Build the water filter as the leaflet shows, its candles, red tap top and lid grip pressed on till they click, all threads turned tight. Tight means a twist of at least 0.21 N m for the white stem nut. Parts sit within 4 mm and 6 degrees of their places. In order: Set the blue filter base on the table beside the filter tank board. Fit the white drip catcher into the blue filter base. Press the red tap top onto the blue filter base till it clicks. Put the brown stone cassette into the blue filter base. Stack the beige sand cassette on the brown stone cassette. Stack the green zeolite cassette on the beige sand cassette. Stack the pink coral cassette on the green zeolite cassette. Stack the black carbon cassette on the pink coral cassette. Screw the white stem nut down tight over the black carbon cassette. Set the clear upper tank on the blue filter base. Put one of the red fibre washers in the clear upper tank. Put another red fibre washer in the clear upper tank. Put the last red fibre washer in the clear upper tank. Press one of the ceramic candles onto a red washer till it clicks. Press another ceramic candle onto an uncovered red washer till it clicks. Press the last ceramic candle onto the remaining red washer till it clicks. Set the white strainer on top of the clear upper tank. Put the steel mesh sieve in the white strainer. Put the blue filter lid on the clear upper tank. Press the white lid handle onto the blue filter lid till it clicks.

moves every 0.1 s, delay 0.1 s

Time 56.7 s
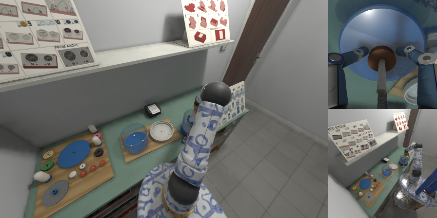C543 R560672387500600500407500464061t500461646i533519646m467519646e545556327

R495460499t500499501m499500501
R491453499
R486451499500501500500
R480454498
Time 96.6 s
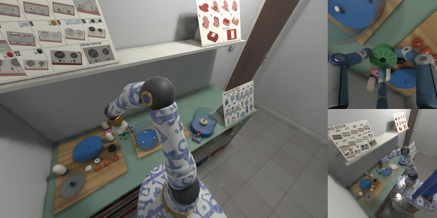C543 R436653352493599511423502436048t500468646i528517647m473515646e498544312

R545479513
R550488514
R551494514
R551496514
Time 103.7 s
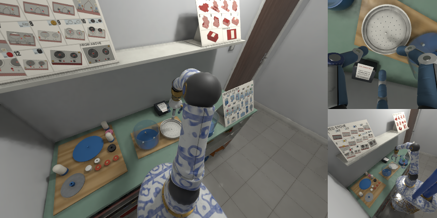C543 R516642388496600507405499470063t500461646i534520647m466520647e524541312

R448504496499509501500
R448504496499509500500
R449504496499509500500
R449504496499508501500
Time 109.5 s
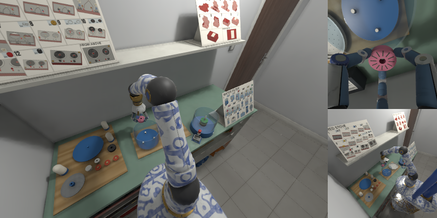C543 R465649384499600500410499543048t500469646i528517647m472516647e502548321

R554496504
R553495504
R554495504
R553496504
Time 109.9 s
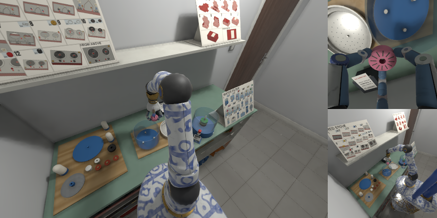C543 R486648385499600500410499543048t500469646i528517647m472516647e509545318

R553496504500500499500
R553496504
R553495504
R554495505
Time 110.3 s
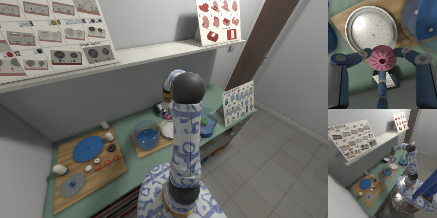C543 R510646387499600500410499543048t500469646i528517647m472516647e517543316

R554496505
R554496504500500499500
R553495504
R553495504
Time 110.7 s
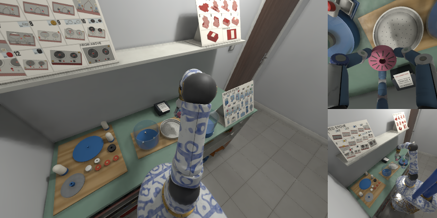C543 R537644389499600500410499543048t500469646i528517647m472516647e527544317

R553496504
R554496504
R553496504500500499500
R553496504
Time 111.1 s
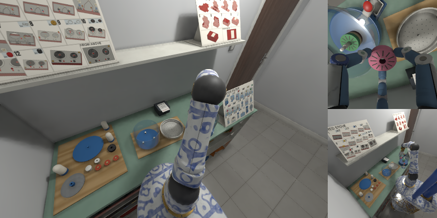C543 R558642391499600500409499543048t500469646i528517647m472516647e534547319

R551496504
R542496503
R529497502
R514499501
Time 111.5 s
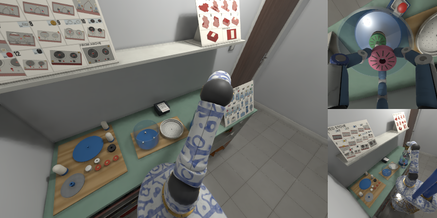C543 R578640392499600500409500542048t500469646i528517647m472516647e543552323

R504500501
hold
hold
R499510500
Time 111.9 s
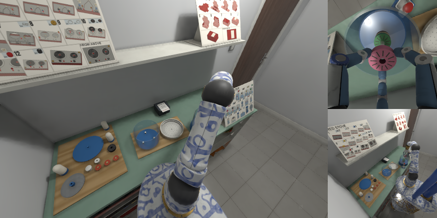C543 R581641393500600500410500543048t500469646i528517647m472516647e544553324

R500520499
R500519500
R500516500
R500520499
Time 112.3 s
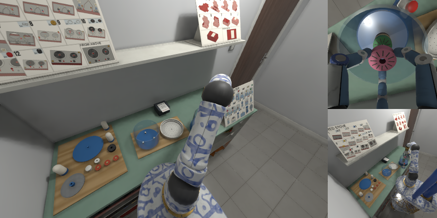C543 R581648393500600500410500543048t500469646i528517647m472516647e545554325

R500525500
R500526500
R500521500t499509497i488494496m514491494
R500512500
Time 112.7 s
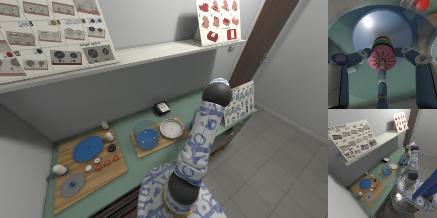C543 R581659392500600500410500543048t500469646i528516647m472516647e547558328

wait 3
R500500500t500505499i494497498m507496498
R500501500t500501500i499500500m500500501
Rt500499500i501500500m499500500
Rt500498500i501501500m499501500
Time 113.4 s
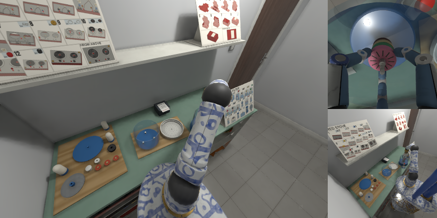C543 R581661392500600500410500543049t500468647i529517647m471516647e547559329

Rt500498500i502501500m499501500
Rt500497500i502502500m498501500
Rt500494500i505503500m495503500
R499496500i504502500m496502500
R499483500
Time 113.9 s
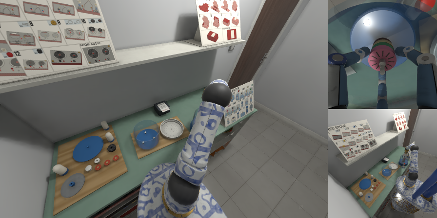C543 R581660392500600500410500543061t500462647i533520647m467519647e547558329

R495470499
R485461495500501500500
R474460493
R464468490499501500500
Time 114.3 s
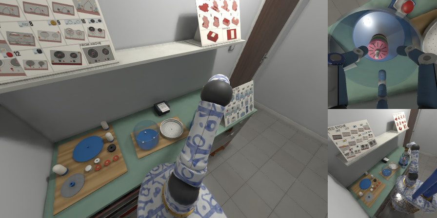C543 R574645391500600501410500543063t500461647i534520647m466519647e541551322

R458481488499502500500
R453492487499502501500
R450498486499502501500
R449501486500502500500
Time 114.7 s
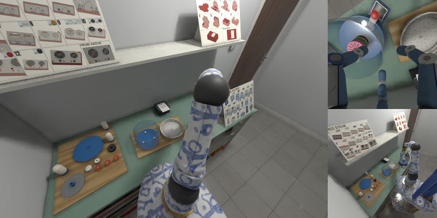C543 R554640385500600500411500546063t500461647i534520647m466519647e531543314

R449503486500502500500
R450503486499502501500
R450503487499502501500
R450504487500503501500
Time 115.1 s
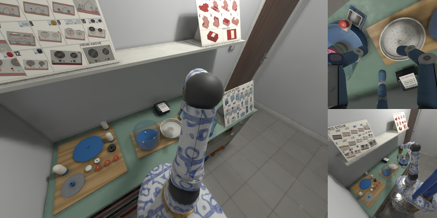C543 R534641380501600500413501549063t500461647i534520647m466519647e525540309

R450504486
R450503486499502501500
R450503487499502501500
R449504487500502501500
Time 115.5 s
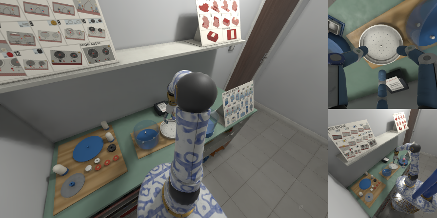C543 R512642374501600500415500552063t500461647i534520647m466519647e519538304

R450504486500502501500
R451503486500502501500
R450503486500502501500
R450504487499502501500
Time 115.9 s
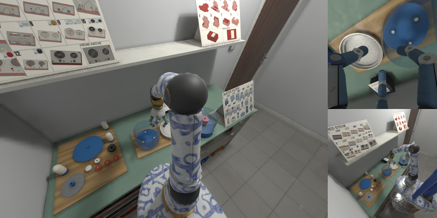C543 R487644367501600500417500555063t500461647i534520647m466519647e512537303

R449504487499502501500
R450504486500502500500
R451503486500502500500
R450503486500502501500
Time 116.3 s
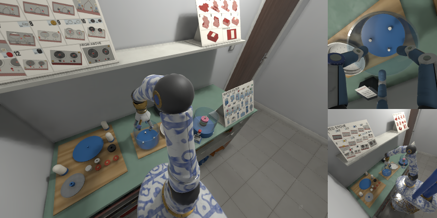C543 R464646361501600500419501558063t500461647i534520647m466519647e504539306

R450505487500502501500
R451508487500502501500
R452513487500502501500e479512513
R454518487500502501500
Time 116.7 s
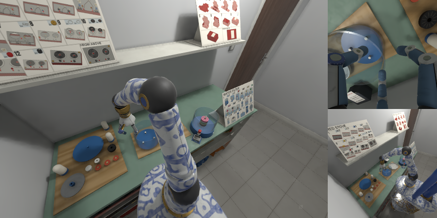C543 R442650355501600500420501561063t500461647i534520647m466519647e495544310

R454521488500502501500
R454523488
R456524488501502501500
R457524488
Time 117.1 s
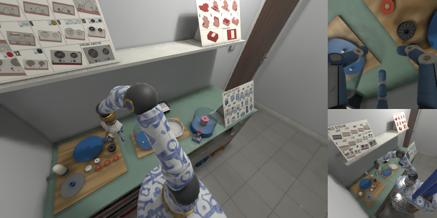C543 R425659350501600499422501562063t500460647i534520647m466519647e485550314

R459522489500502501500
R468517492
R479512495
R491505497
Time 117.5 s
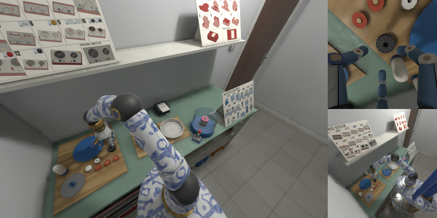C543 R408668345501600499424501565063t500460647i534520647m466519647e470562317

R498501499
hold
hold
R501512501
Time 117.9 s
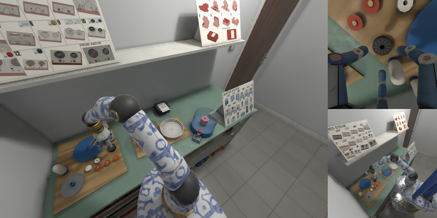C543 R407668345501600500424501564063t500460647i534520647m466519647e470562316

R501524501
R500529501
R500529500t500503500i497498500m503499500
R501523500t500509500i492496500m505497500
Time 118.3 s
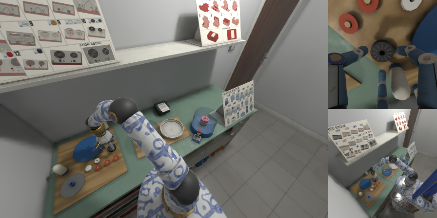C543 R407680345501600499423501564062t500461647i534520647m466519647e466567319

R501515500t500506500i491495500
R500507500t500506500i495497500m505497500
Rt500504500i499499500m505497500
Rt500505498i496498498m505497498
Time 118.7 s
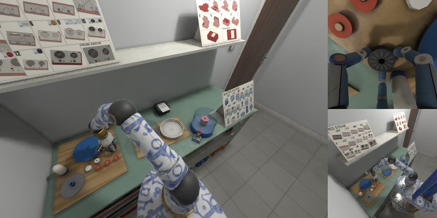C543 R407685345501600500424501564050t500468647i528516647m470517647e464570320

Rt500508497i490495496m510494496
Rt500511496i486492495m514492495
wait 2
R501486500i488494496
R505472501
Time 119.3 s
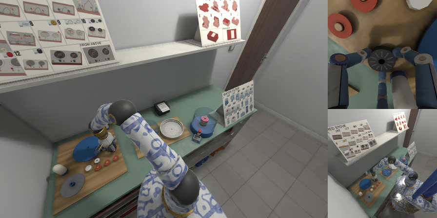C543 R408684345501600500424501564048t500469646i527515646m471517647e465570320

R518466505
R530465509
R537466510500500500500
R539466510
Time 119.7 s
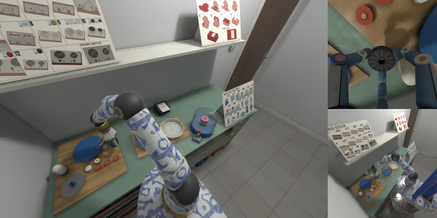C543 R416669348500600500423500564048t500469646i527516646m471517647e473560317

R539466510
R539467511
R541469512
R543473512
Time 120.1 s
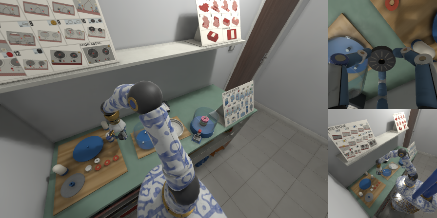C543 R436653353499600500423499564048t500469646i527516646m471517647e491546311

R546480513
R548487514
R550492514
R551495514
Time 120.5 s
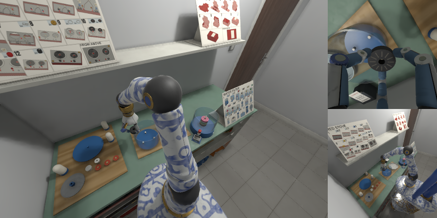C543 R454647358499600500423499564048t500469646i527516646m471517647e500541307

R550496514
R550496514
R550496514
R550496514
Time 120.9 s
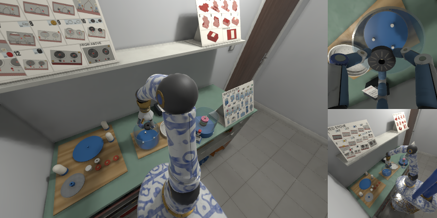C543 R480645365499600500423499564048t500469646i527516646m471517647e510538303

R549496513
R550496514
R550496514
R550496513
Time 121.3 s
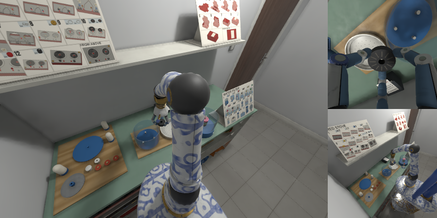C543 R499643370499600500423499564048t500469646i527516646m471517647e514537303

R549496513
R550496514i488494496m513491495
R550496514
R549496514
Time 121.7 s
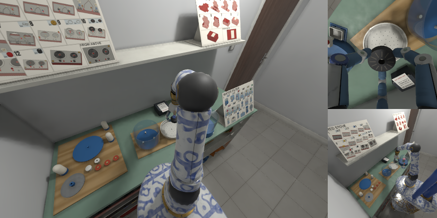C543 R524641377499600500423499564048t500469646i527516646m470516647e521538306

R550496514500501499500
R549496514
R549497513
R549498513e520509514
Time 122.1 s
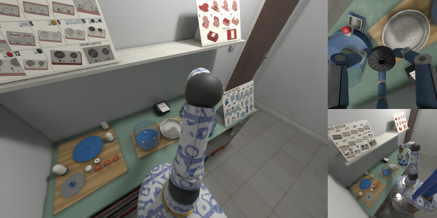C543 R543640383499600499424500565048t500469646i526516646m470516647e526541311

R550499514e522511515
R550500514
R548502513
R546502512
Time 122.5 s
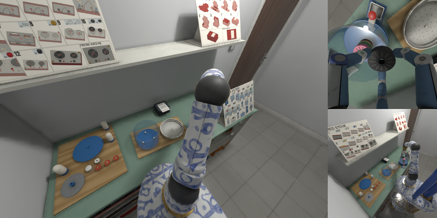C543 R566640389499600499424500565048t500469646i526516646m470516647e536546318

R538502510
R526501507
R513500504
hold
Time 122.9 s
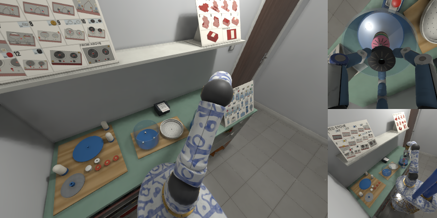C543 R580641392499600500424499565048t500469646i526516646m470516647e544553324

R500500500500500499500
Rm514493495
R499501500
R499509499
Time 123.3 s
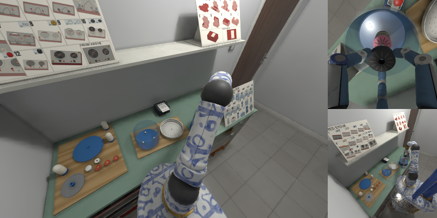C543 R581641393500600500424500565048t500469646i527516646m471517647e544553324

R499517498
R499517499
R499514500
R500515500
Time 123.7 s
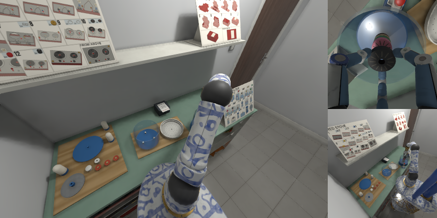C543 R580648392500600499424500565048t500469646i527516646m471517646e545555326

R500517500
R500518500
R500517500
R500510500
